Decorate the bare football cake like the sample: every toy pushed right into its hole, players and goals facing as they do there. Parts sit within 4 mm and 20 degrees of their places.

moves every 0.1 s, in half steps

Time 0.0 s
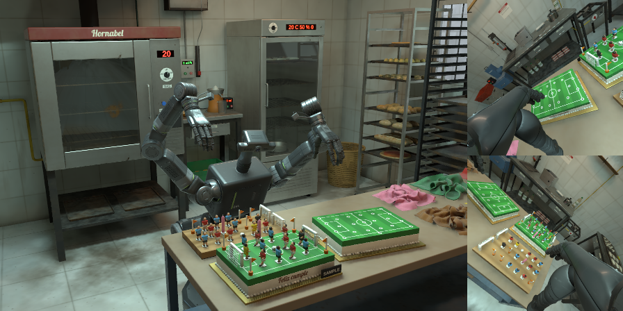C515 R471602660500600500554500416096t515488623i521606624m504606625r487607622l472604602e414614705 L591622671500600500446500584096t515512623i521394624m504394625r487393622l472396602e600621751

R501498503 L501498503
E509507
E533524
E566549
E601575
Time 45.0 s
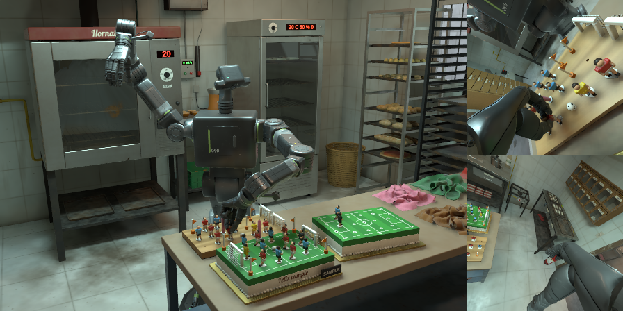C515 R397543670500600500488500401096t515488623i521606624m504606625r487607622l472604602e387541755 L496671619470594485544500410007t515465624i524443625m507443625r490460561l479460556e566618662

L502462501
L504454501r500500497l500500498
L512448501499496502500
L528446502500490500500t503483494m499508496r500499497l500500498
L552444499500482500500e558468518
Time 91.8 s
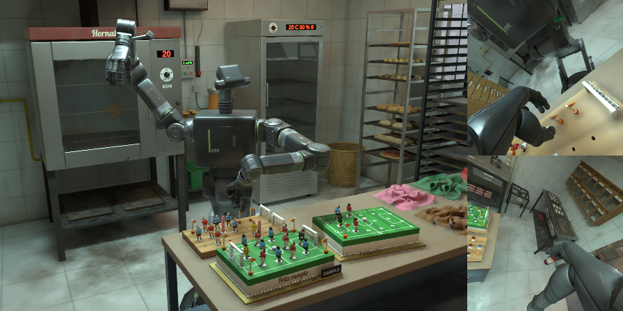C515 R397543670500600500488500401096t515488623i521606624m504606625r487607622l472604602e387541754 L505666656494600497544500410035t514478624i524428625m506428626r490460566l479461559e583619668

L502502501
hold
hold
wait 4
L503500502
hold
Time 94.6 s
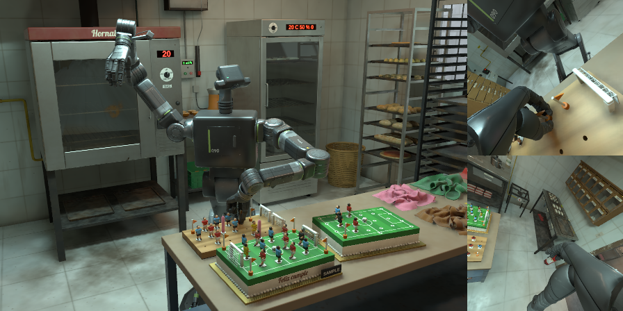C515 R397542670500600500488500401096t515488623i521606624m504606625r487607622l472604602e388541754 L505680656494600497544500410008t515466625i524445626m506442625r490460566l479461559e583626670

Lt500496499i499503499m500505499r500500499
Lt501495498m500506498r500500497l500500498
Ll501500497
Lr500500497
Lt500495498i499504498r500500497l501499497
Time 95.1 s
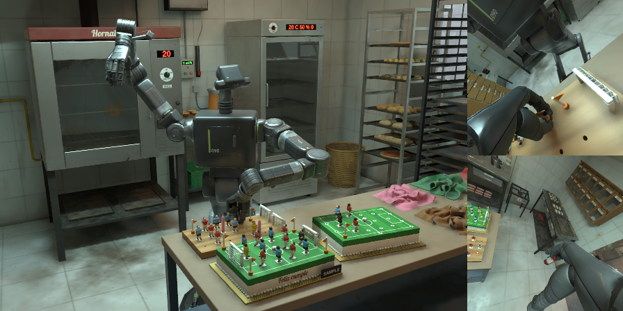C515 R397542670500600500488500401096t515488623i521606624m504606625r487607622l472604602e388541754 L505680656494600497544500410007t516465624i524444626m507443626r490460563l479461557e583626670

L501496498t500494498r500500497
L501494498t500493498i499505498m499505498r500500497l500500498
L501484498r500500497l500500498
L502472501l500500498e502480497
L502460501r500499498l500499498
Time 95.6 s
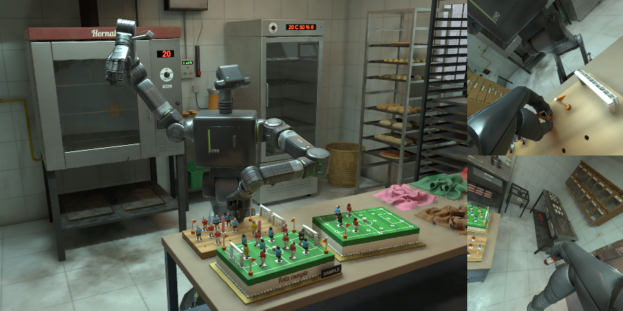C515 R397542670500600500488500401096t515488623i521606624m504606625r487607622l472604602e388541754 L505676656494600497544500410006t515465624i524445625m506444625r490460558l479460553e583624669

L503454499t501492498i499504499
L512452501500494500500
L525450503500486500500r499499499l500499499
L550450505500470500500
L573454507500456500500
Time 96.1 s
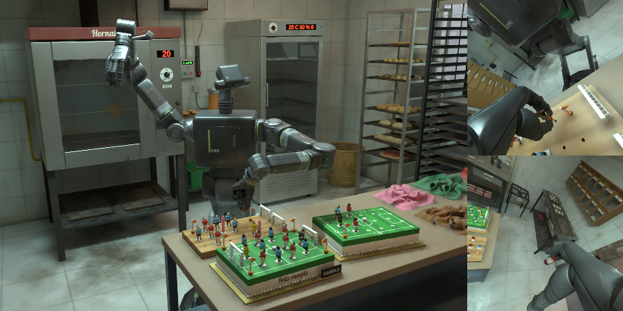C515 R397543670500600500488500401096t515488623i521606624m504606625r487607622l472604602e387541755 L511665656495600496556500417006t515465624i524445625m506444625r490459557l478459551e589619672

L599460508500440500500r500499499l500499499e613470583
L615466509500430500500
L625472509500424500500
L625476509500424500500
L625482509500422500500
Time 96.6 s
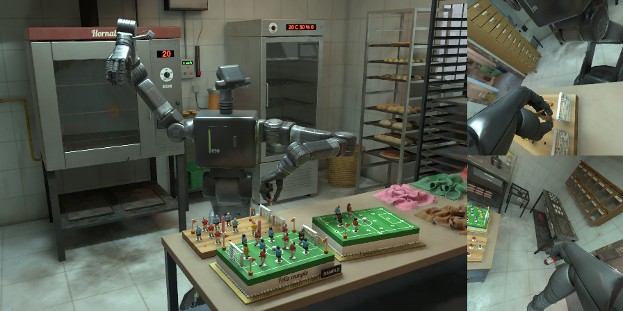C515 R397542670500600500488500401096t515488623i521606624m504606625r487607622l472604602e388541754 L540658658498600493593500463006t515465624i524445625m506444625r490458556l478458551e616613697

L624486507500422500500
L622488506500424500500
L623492505501424498500
L625494506501424498500
L625496506500424500500
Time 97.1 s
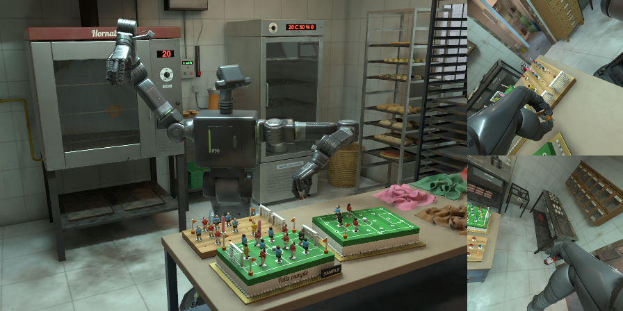C515 R397542670500600500488500401096t515488623i521606624m504606625r487607622l472604602e388541754 L570656660502600493597500526006t515465624i524445625m506444625r490458556l478458551e628607731

L622498506500424500500
L623500505500424500500e496478601
L623502505501424498500e491484586
L623504505500424500500e488484577
L623504505500424500500e487480564
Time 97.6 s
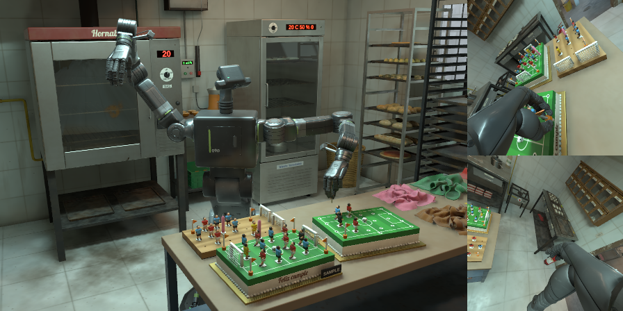C515 R397542670500600500488500401096t515488623i521606624m504606625r487607622l472604602e388541754 L600656662505600496562500579006t515465624i524445625m506444625r490458556l478458551e627601755

L623504505501422498500e488478550
L624504503501422498500e489478536
L623506505501424498500e491478528
L623506505499424497500e493478514
L620506502499424497500e496480502
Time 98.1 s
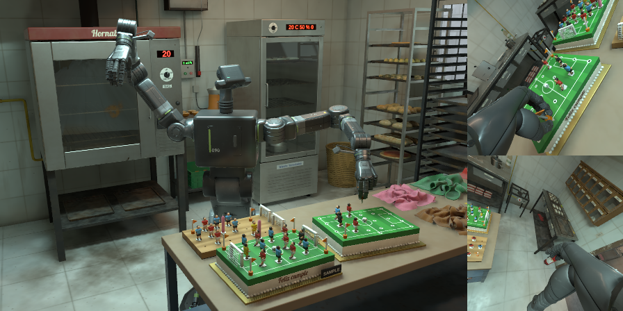C515 R397542670500600500488500401096t515488623i521606624m504606625r487607622l472604602e387541754 L631658664507600500502500600006t515465624i524445625m506444625r490458556l478458551e624596763

L608504502498432499500e499486494
L591504502500444500500e502492489
L562506502501460498500
L537506499501474498500
L516506499
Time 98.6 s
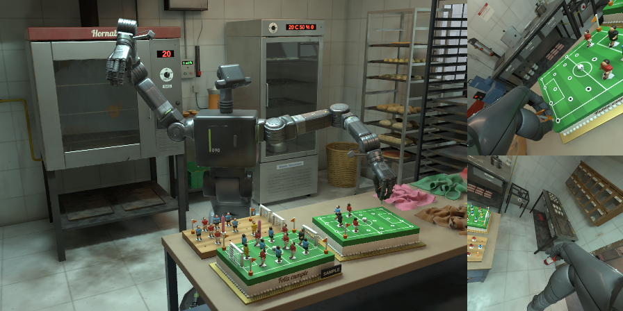C515 R398542670500600500488500401096t515488623i521606624m504606625r487607622l472604602e387541755 L648659664506600502466500594006t515465624i524445625m506444625r490458556l478458551e625594761

L506504499
L498504499
L497504498
L497502498500498500500
hold
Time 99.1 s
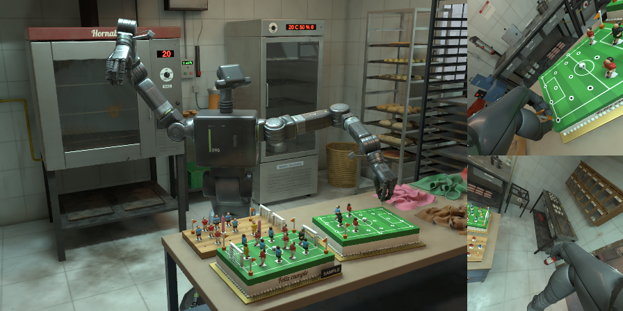C515 R397542670500600500488500401096t515488623i521606624m504606625r487607622l472604602e387541755 L649661664506600502464500593006t515465624i524445625m506444625r490458556l478458551e625594761

hold
Lt500492498i499505498m500503499r500499500
hold
hold
hold
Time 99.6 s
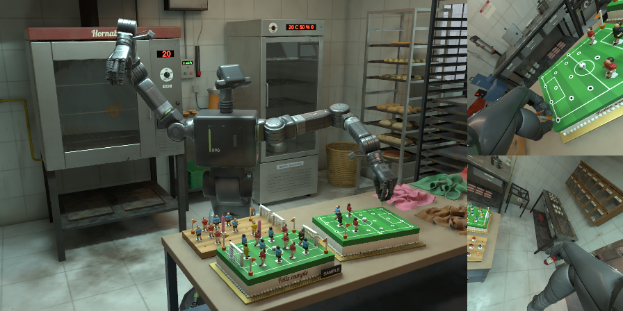C515 R397542670500600500488500401096t515488623i521606624m504606625r487607622l472604602e387541755 L649661664506600502464500593005t515465624i524446625m506444626r490457556l478458551e625594761

hold
L496498495
hold
L495498497
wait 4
Lt502492497m500504498
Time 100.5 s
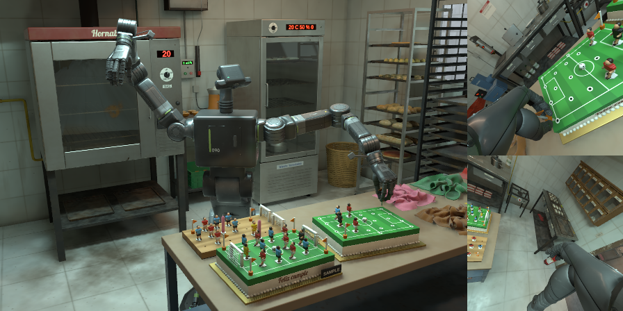C515 R397542670500600500488500401096t515488623i521606624m504606625r487607622l472604602e387541755 L648661664506600502464500593005t515465624i524446625m506444626r490457556l478458551e625594761

hold
hold
L494504498501500503500
L491510499504500505500
L493514495
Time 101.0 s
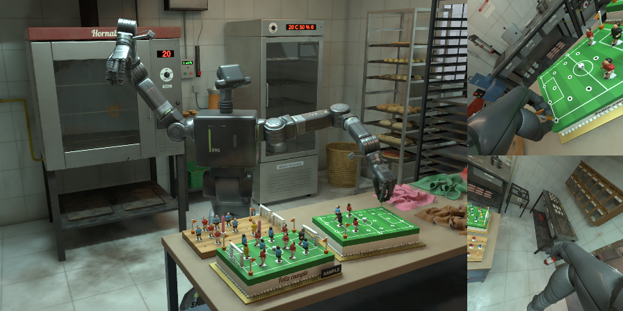C515 R397542670500600500488500401096t515488623i521606624m504606625r487607622l472604602e387541755 L648662664504600503464499593005t515465624i524446625m506444626r490457556l478458551e625594760

L499512494
L503510495
L504510498
L501512498
L498514499
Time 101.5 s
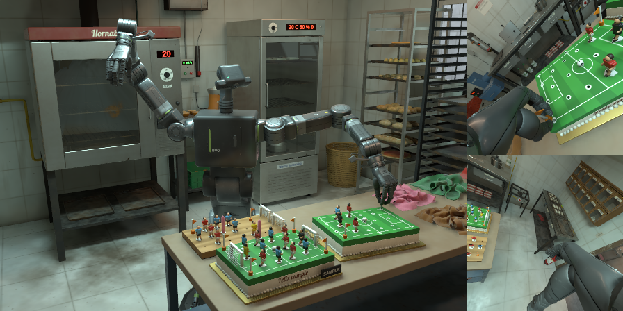C515 R398542670500600500488500401096t515488623i521606624m504606625r487607622l472604602e387541755 L648665664504600504464498593005t515465624i524446625m506444626r490457556l478458551e625595759

L497516498
L497518498
L497516498
L497512501
hold
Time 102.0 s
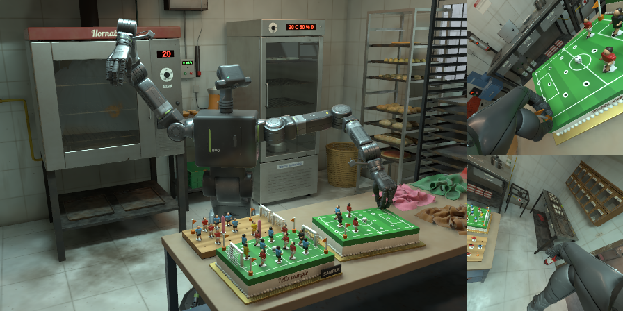C515 R398542670500600500488500401096t515488623i521606624m504606625r487607622l472604602e387541755 L648669664504600504464498593005t515465624i524446625m506444626r490457556l478458551e626595757

L498500499
hold
hold
L497498498t501496499i499502499m500502499
L497496498t500499500i500500501m500500501
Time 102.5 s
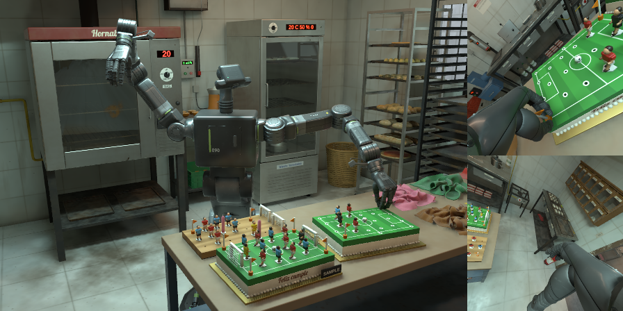C515 R397542670500600500488500401096t515488623i521606624m504606625r487607622l472604602e387541755 L648669664504600504464498593006t515465624i524445625m506444625r490457556l478458551e626595757

Lt500501500i500499500m500499500
L498496499t500502500i500499500m500498500
Lt500502500i500498499m500498499
L498496499t500503500i500497500m500497500
L498490499t500508500i500489500m500490500r500501502l500502503
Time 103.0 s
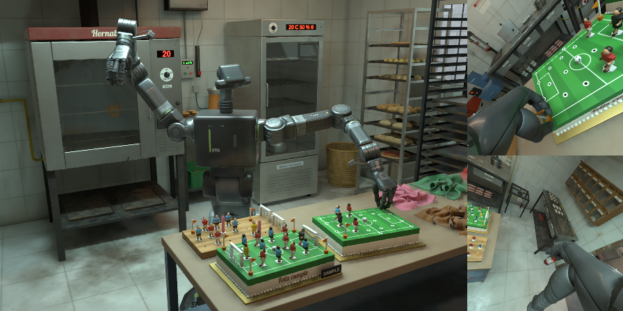C515 R398542670500600500488500401096t515488623i521606624m504606625r487607622l472604602e387541755 L648669664504600504464498593011t515468624i524443625m506441625r490457556l478458551e626595758

L498480499t500509500i500488500m500489500r500502506l500501503
L497464498t500506500r500501505l501502506
L497450498500502500500r500501503l501500504
L487440498500508500500r500500502l500500503
L471440497500514500500r500500502l500500502e496502517
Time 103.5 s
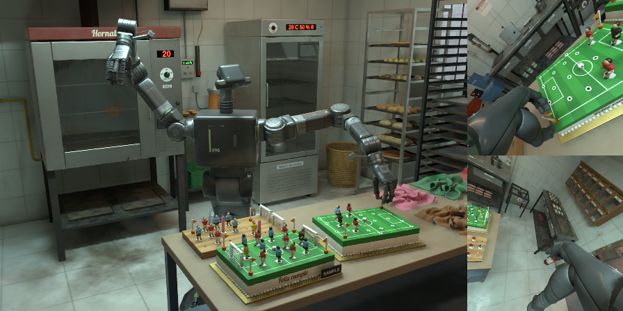C515 R398542670500600500488500401096t515488623i521606624m504606625r487607622l472604602e387541755 L648660664504600504465498594031t515476624i524431625m506430625r490459562l478460557e625594760

L443446497500528500500i499499500r500500502
L417456497500542500500r500500502
L387468498500558500500r500500502l500500501
L370478495500568500500r500500502
L361486497500574500500
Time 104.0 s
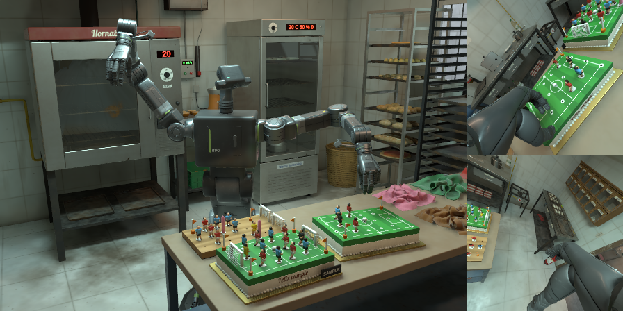C515 R397542670500600500488500401096t515488623i521606624m504606625r487607622l472604602e387541754 L627651663505600502502498600031t515477624i523430625m506430625r490459565l478460559e624595764

L360492496500574500500r500501501l501501501e507522486
L359498497500574500500
L357504496500574500500
L359508497499574502500
L360512496499574502500
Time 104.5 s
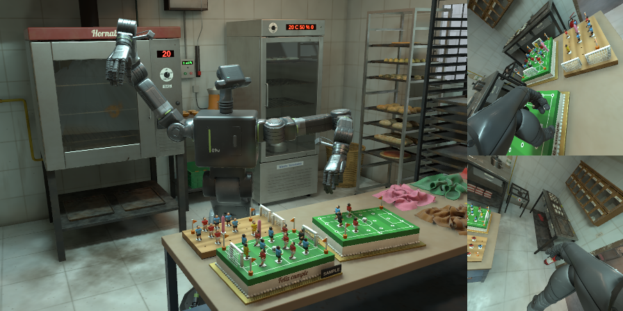C515 R397542670500600500488500401096t515488623i521606624m504606625r487607622l472604602e387541754 L593651663506600497560499580031t515477624i523430625m506430625r490460566l479461560e626599756

L359516497501576503500
L360518496502576501500
L360520496500574500500
L361520497499572502500
L360522498499574502500
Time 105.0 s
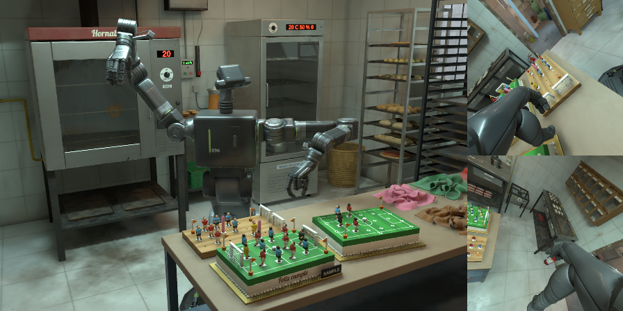C515 R397542670500600500488500401096t515488623i521606624m504606625r487607622l472604602e387541755 L560655662503600494595499530031t515477624i523430625m506430625r490460566l479461560e628606731

L361524497499574502500
L361524497499574502500e446538346
L364522496502572501500e430536347
L377520498500564500500
L396522499499554502500
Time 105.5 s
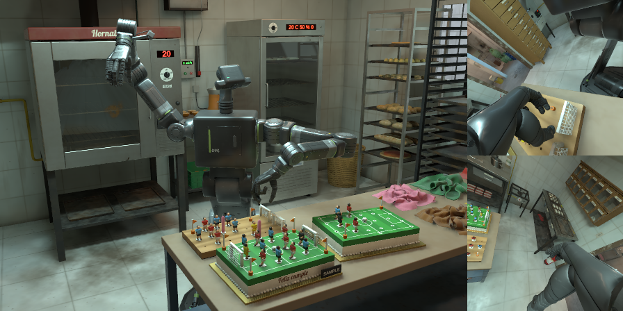C515 R397542670500600500488500401096t515488623i521606624m504606625r487607622l472604602e388541755 L528661662499600494596499471031t515477624i523430625m506430625r490460566l479461560e615615696

L425520499499540502500
L454520500499526502500
L480516501
L494516501
L502510501500500500500
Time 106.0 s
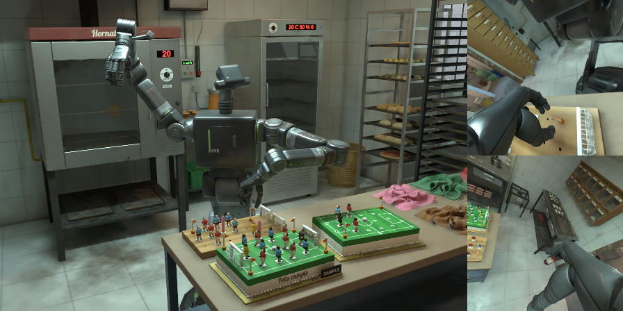C515 R397542670500600500488500401096t515488623i521606624m504606625r487607622l472604602e388541754 L516666662497600494588500452031t515477624i523430625m506430625r490460566l479461560e606620685

L502508501
hold
hold
hold
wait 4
L502500501
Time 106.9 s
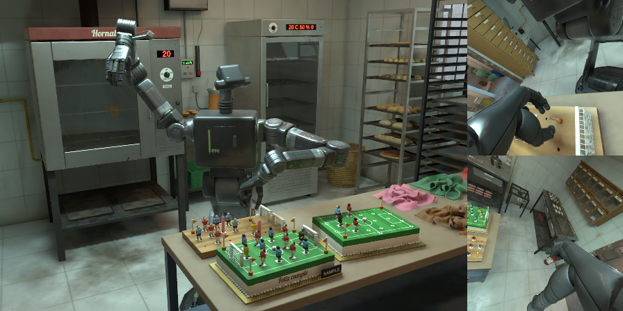C515 R397542670500600500488500401096t515488623i521606624m504606625r487607622l472604602e388541754 L517667662497600494588500452031t515477624i523430625m506430625r490460566l479461560e606620686

hold
hold
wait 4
L500526500t500496500i500504500m500505500
L500552500
L500566500i500504500m500505500
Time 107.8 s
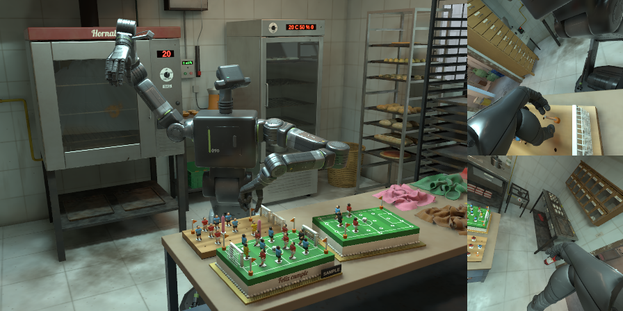C515 R397542670500600500488500401096t515488623i521606624m504606625r487607622l472604602e388541754 L517672662497600494588500452025t515474624i523433625m506434626r490460566l479461560e606622686

L501554498t500497500i500504500m500506499
L500536500t500497500i500504500m500505500
L500518500i500504500m500505500
Lt500497500i500504500m500505500
Lt500497500i500504500m500505500
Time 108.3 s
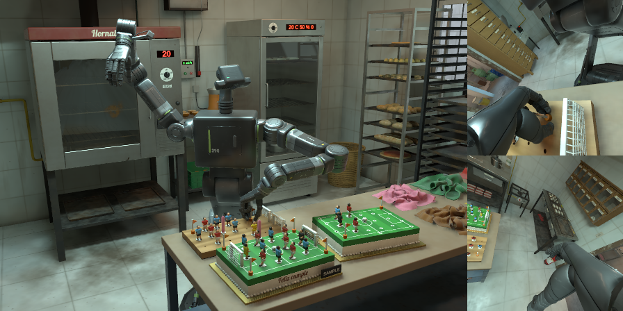C515 R397542670500600500488500401096t515488623i521606624m504606625r487607622l472604602e388541754 L517680662497600494588500452015t515470624i523438625m506441625r490460566l479461560e605626686

Lt500497500i500505500m500503500
Lt500496500i500505500m500499500
Li500505500
Lt500496501i500500499
Lt499500500i500502499m500501499
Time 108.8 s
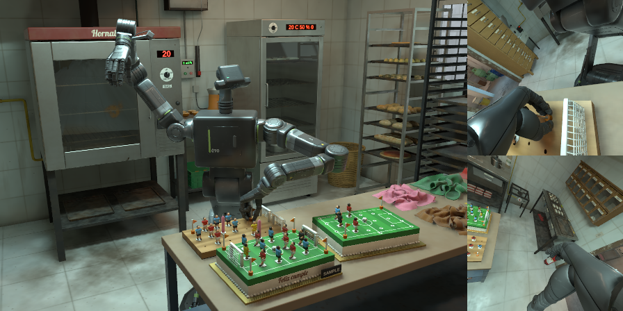C515 R397542670500600500488500401096t515488623i521606624m504606625r487607622l472604602e388541754 L517680662497600494588500452009t515466625i524443626m507441626r490460566l479461560e605626686

Lt500496499i499504499m500504499r500500499l500500499
L500498500t501493497i499507498m499505498r500500497l500500497
L500494500t501495498i499505499m500503499l501500497
L500484500r500500497e503488499
L500472500r500500497l501499498e504480498
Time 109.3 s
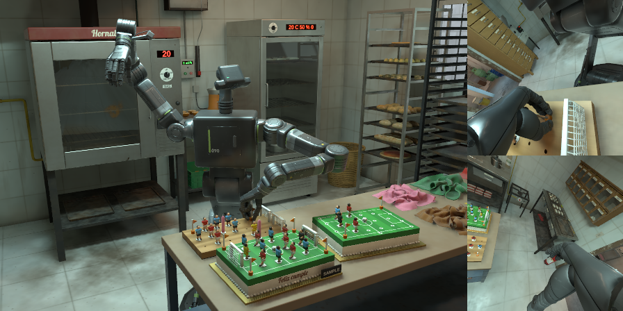C515 R397542670500600500488500401096t515488623i521606624m504606625r487607622l472604602e387541755 L517679662497600494588500452007t515465624i524444626m506443625r490460563l479461557e605625686

L500460500l500500498e504480498
L503450499r500499497l500500498
L518442495
L540440488502502501500
L574444478500506500500r499499499l500499499
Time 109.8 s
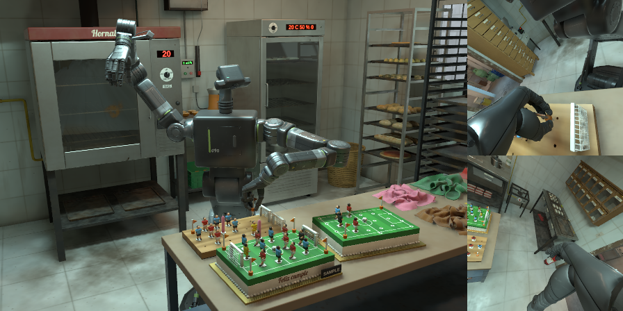C515 R397542670500600500488500401096t515488623i521606624m504606625r487607622l472604602e387541755 L520667661497600494587500452007t515465624i524444626m507443625r490459560l479461554e607620688

L599448469500510500500
L616456466500510500500
L619464465501510498500t501494498r500499499l500499499e530474538
L619476465501510498500t501493498i499504498m499503499r500499498
L618484462501510498500i499505498l500499498
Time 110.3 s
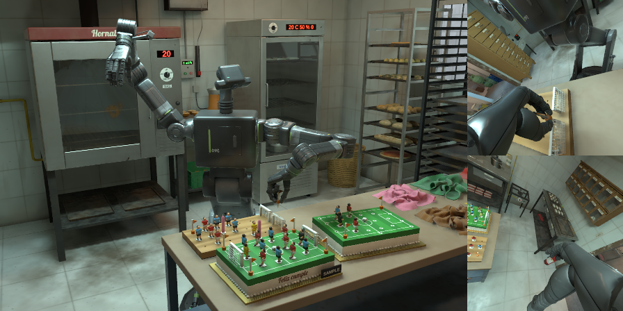C515 R397542670500600500488500401096t515488623i521606624m504606625r487607622l472604602e387541755 L546657653496600494583500445006t515465624i524444626m506443625r490458558l478459553e615614697

L617494464501510498500r500499498
L617500464499510497500t501493498
L620504464499510497500
L613508466499510497500
L589510474501508498500
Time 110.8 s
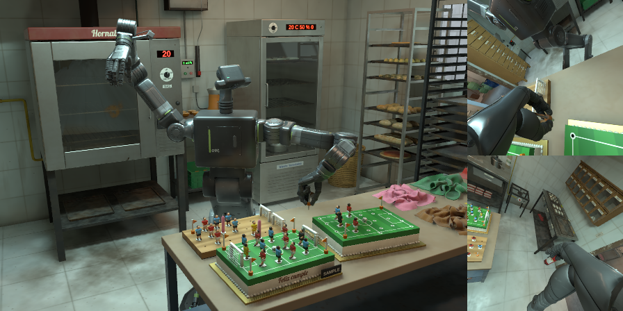C515 R397542670500600500488500401096t515488623i521606624m504606625r487607622l472604602e387541755 L575657645495600494579500438006t515465624i524444625m506444625r490457556l478458551e617614700

L561512482499506497500
L530512489e497494493
L509512494t501496499i499503499m500501500
L499510497500500500500r500500501l501500501
L497508501
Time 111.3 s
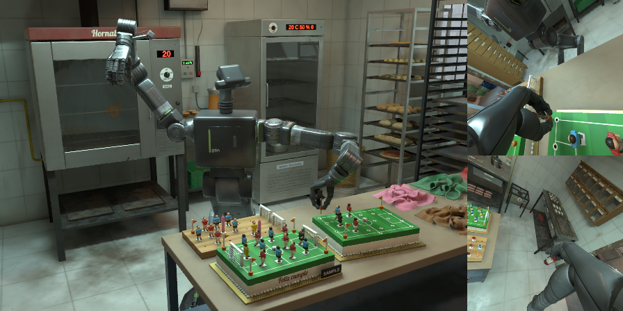C515 R397542670500600500488500401096t515488623i521606624m504606625r487607622l472604602e388541754 L583660642496600495577500436006t515465624i524444625m506443625r490457557l478458551e617614699

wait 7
L497498501
hold
hold
hold
hold
hold
L500506500
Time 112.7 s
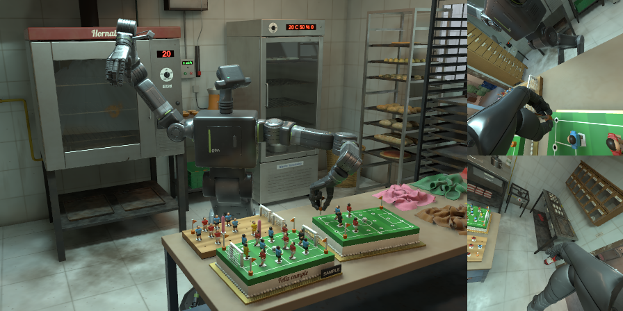C515 R397542670500600500488500401096t515488623i521606624m504606625r487607622l472604602e388541754 L583661642496600495577500436007t515465624i524444625m506443625r490457557l479458552e617614699

L501514503503500499500
L499516502
L493512500
L491510499
L491510499
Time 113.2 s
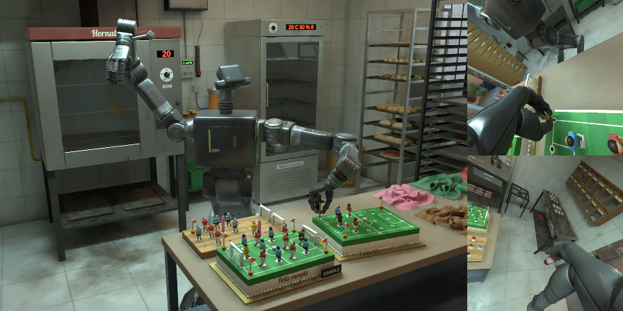C515 R397542670500600500488500401096t515488623i521606624m504606625r487607622l472604602e388541754 L582664642496600496577501436007t515465624i524444625m506443625r490457557l479458552e616615699

L496512499
L497514501
L499516502
L500516500
L500516500
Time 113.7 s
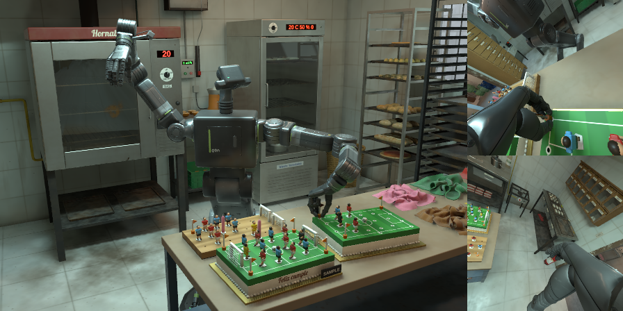C515 R397542670500600500488500401096t515488623i521606624m504606625r487607622l472604602e388541754 L582668642496600496577501436007t515465624i524444625m506443625r490457557l479458552e616616699

L500512500
hold
L500502500
Lt501494499i499504499m500502499
Lt501495499
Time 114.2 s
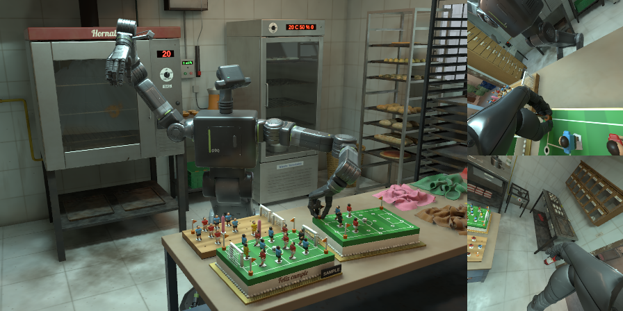C515 R397542670500600500488500401096t515488623i521606624m504606625r487607622l472604602e388541754 L582670642496600496577501436006t515465624i524444625m506443625r490457557l479458552e616616699

Lt501494499
Lt500497499i500502499m500501499
L499496502t500500499i500500499m500500501
Lt500501500i500499500m500499500
Lt500502500i500498500m500498500
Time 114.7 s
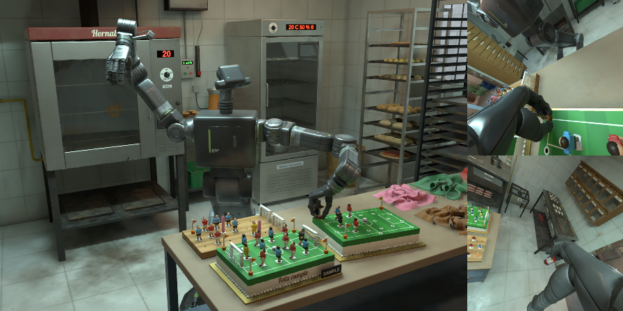C515 R397542670500600500488500401096t515488623i521606624m504606625r487607622l472604602e388541754 L582669642496600496577501436009t515467624i524443625m506443626r490457557l479458552e616616699

Lt500502500i500497500m500497499
Lt500503500i500497500m500497500
L498494499t500508500i500490500m500490500r500500502l500501502
L498486499t500508500i500489500m500490500
L498470499r500503504l501502503
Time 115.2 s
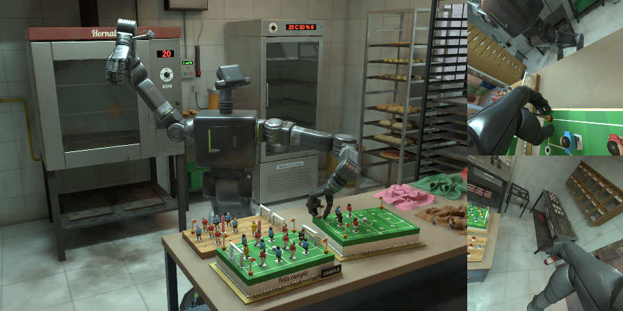C515 R397542670500600500488500401096t515488623i521606624m504606625r487607622l472604602e388541754 L582668642496600496577501436028t515475624i524432625m506432625r490458559l478459554e616616699

L499448502r500501503l501502503
L493432500l500501503
L483426500499502502500r500500502l500501502
L461436500499504502500r500500502l500500502
L437448500498508503500r500500502
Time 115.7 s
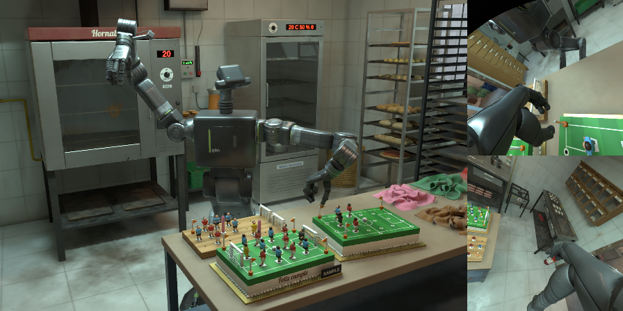C515 R397542670500600500488500401096t515488623i521606624m504606625r487607622l472604602e388541754 L577653642495600495576501435031t514476624i524430625m506430625r490459563l479461558e616613698

L409462498495510504500r500500502l500500502e484490474
L387472498494512505500
L375482499493514507500
L372492499494514508500r500501501
L372498499494514508500
